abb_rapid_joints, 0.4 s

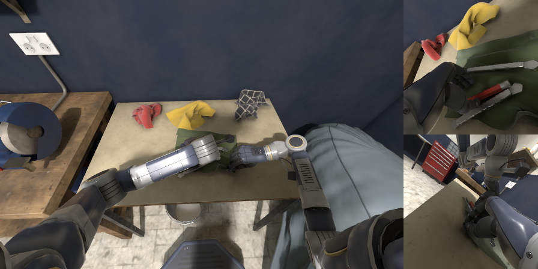R joints 63 27 -58 81 92 -96 -86, 411 -146 823, 0 53 -85, 2 85 53, 0, tips 16 47 123, 22 58 126, 4 44 124, -13 47 122, -28 49 109. L joints 7 48 -75 91 10 -102 87, 474 -2 825, -1 0 -100, -93 -37 1, 36, tips 15 -21 124, 21 -72 126, 4 -73 126, -13 -73 121, -28 -74 109. Torso joints 545. Base. Head -3 50. Camera 110 -5 1402, 64 -3 -77, -5 -100 0
T_ROB_R: MoveAbsJ [62.6,27.4,-58.2,80.7,92.2,-95.9,-86.2], vmax, fine, tool0;
T_ROB_R: g_MoveTo 0.0;
T_ROB_R: Set_thumb [15.7,46.6,123.2];
T_ROB_R: Set_index [21.8,58.4,126.1];
T_ROB_R: Set_middle [4.4,44.0,123.9];
T_ROB_R: Set_ring [-12.6,47.1,122.0];
T_ROB_R: Set_little [-28.0,49.4,109.3];
T_ROB_L: MoveAbsJ [6.7,47.9,-75.0,90.9,9.6,-102.5,87.4], vmax, fine, tool0;
T_ROB_L: g_MoveTo 36.4;
T_ROB_L: Set_thumb [14.8,-20.9,124.4];
T_ROB_L: Set_index [20.9,-72.1,125.6];
T_ROB_L: Set_middle [4.3,-72.5,125.7];
T_ROB_L: Set_ring [-12.7,-72.8,121.3];
T_ROB_L: Set_little [-27.7,-74.5,109.4];
Set_torso [544.9];
Set_base [0.0,0.0,0.0];
Set_head [-3.1,49.9];

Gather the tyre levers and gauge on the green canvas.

T_ROB_R: Set_thumb [17.8,64.8,114.8];
T_ROB_R: Set_index [20.3,44.9,121.1];
T_ROB_R: Set_middle [4.2,40.8,122.2];
T_ROB_R: Set_ring [-12.6,47.6,121.9];
T_ROB_R: Set_little [-27.9,50.1,109.3];
T_ROB_L: MoveAbsJ [6.9,47.4,-75.3,90.1,9.1,-101.3,87.4], vmax, fine, tool0;
T_ROB_L: g_MoveTo 35.9;
T_ROB_L: Set_thumb [15.0,-21.3,124.4];
T_ROB_L: Set_index [20.8,-72.2,125.6];
T_ROB_L: Set_middle [4.3,-72.6,125.7];
T_ROB_L: Set_ring [-12.7,-72.9,121.2];
T_ROB_L: Set_little [-27.6,-74.6,109.4];
Set_base [0.2,0.0,0.0];
